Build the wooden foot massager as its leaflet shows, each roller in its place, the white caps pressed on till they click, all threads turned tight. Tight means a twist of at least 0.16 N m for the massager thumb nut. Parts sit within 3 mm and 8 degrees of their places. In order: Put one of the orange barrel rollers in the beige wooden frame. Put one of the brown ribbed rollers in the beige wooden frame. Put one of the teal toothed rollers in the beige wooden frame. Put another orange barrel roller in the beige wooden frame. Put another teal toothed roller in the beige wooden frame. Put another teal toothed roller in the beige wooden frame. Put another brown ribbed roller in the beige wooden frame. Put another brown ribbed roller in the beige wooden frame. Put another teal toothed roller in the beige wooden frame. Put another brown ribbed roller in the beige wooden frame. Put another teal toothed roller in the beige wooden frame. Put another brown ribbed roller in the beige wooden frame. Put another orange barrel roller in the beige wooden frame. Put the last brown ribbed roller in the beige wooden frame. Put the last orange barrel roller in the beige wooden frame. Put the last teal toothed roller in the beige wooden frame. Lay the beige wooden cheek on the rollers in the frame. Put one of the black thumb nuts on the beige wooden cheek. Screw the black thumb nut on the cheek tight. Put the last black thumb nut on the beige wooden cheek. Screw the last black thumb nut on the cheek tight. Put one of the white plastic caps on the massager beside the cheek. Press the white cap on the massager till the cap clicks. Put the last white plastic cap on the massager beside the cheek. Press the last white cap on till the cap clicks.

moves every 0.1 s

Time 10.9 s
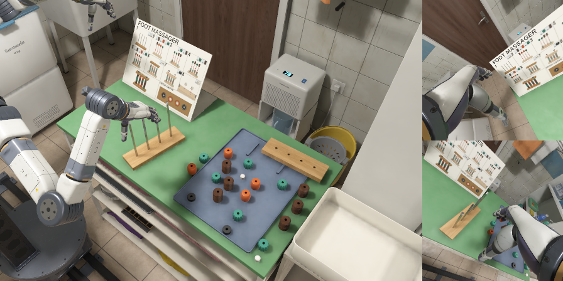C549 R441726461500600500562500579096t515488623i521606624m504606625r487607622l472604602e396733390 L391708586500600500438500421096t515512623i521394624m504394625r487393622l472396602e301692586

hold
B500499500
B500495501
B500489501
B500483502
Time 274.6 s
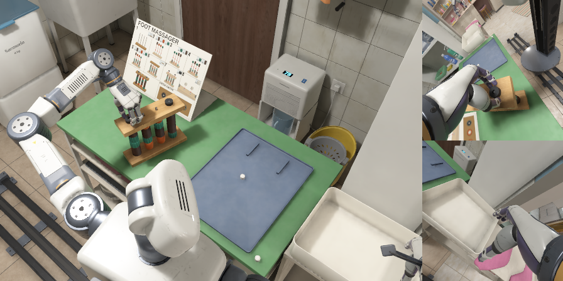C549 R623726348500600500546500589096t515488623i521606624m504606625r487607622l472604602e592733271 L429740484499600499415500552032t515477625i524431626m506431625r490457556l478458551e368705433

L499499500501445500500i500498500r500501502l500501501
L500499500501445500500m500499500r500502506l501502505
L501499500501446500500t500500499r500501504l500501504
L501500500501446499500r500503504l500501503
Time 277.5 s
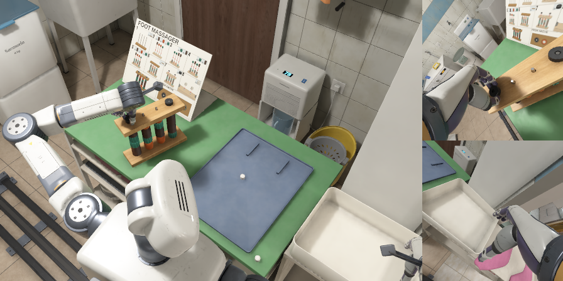C549 R623726348500600500546500589096t515488623i521606624m504606625r487607622l472604602e592733271 L429740484499600500558500419023t515472624i524434626m506434625r490460565l479461558e367704433

L500500500500539499500i499507498m500505498r500500497l501500497
L500500500500554499500r500500497l501499497
L500500500500560500500t501490497i499507498
L501500500500559500500t501489497i499507498r500500497l500500498
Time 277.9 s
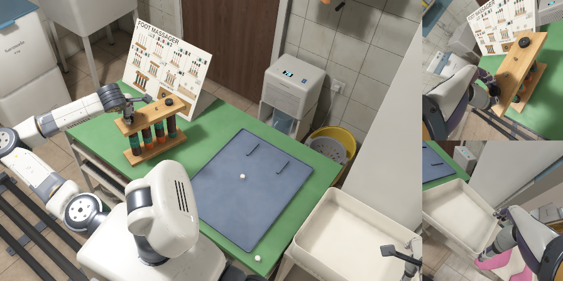C549 R623726348500600500546500589096t515488623i521606624m504606625r487607622l472604602e592733270 L429740484499600499499499400022t515472624i524435626m506435625r490460561l479460555e356708421

L501500500500557499500l500500498
L501500500500555499500r500499497l500500498
L500500500500555499500l500499498
L500500500500555499500
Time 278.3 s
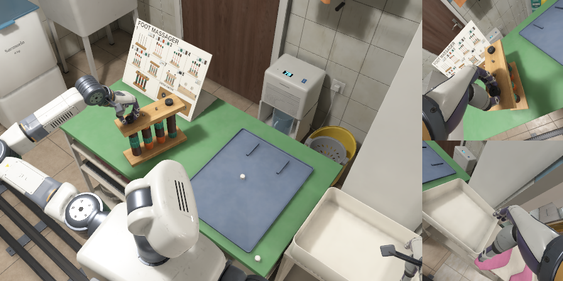C549 R623726348500600500546500589096t515488623i521606624m504606625r487607622l472604602e592733270 L429740484499600499431499427022t514472624i524435625m506435625r490459558l479460552e352710414

L500500500500556499500r500499498l500499499
L501500500500557499500e517493524
L501500500500559500500
L500500500500560500500r499499499l500499499e530489535
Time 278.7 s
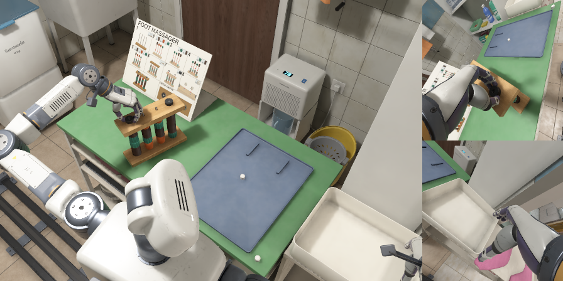C549 R623726348500600500546500589096t515488623i521606624m504606625r487607622l472604602e591733270 L429740484499600499400499495022t515472624i524435625m506435625r490458556l478459551e358708422

L500500499500561500500
L500499499500558500500
L500500499499546500500e532491528
L500500499499531500500
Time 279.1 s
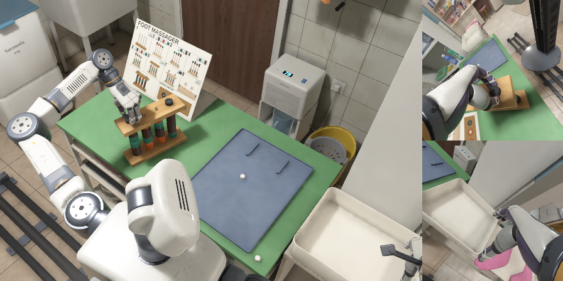C549 R623726348500600500546500589096t515488623i521606624m504606625r487607622l472604602e591733270 L429740484500600500423501564022t515472624i524435625m506436625r489458556l478458551e370705436

L500499499500516501500
hold
hold
hold
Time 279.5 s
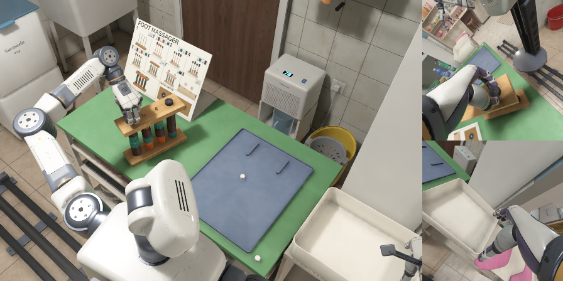C549 R623726348500600500546500589096t515488623i521606624m504606625r487607622l472604602e592733271 L429740484500600500433500574022t515472624i524435625m506436625r489458556l478458551e373704438

hold
L500500499500501500500t500491498i499505499m500503499r500499500
Lt500497500i500502500m500501500r500499500
L500500499500498500500t500501500i500499500m500499500r500501500
L500500500500491500500t500503500i500497500m500497500r500501500
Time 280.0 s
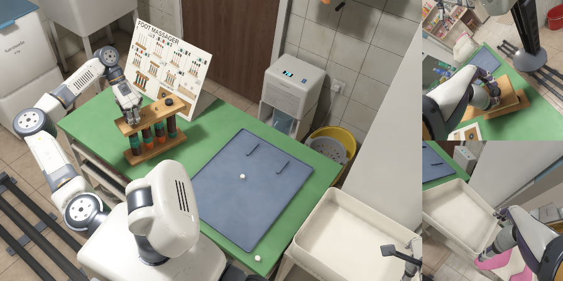C549 R623726348500600500546500589096t515488623i521606624m504606625r487607622l472604602e592733270 L429740484500600500432500573025t515474625i524434626m506435625r490458556l478458551e373704438

L500500500500474500500t500504500i500495500m500495500
L500500500500458500500
L499500499500448500500
L499499499500446500500i500498500m500499500r500500502l500501501
